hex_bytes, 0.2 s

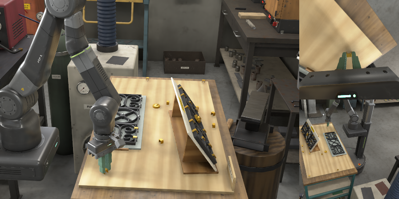R -133 824 1126, 0 100 0, -68 0 -73, 15. Base. Camera 858, 1 44 90, 100 -3 0

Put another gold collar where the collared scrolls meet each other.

7FD7FD796800800800F13800800800
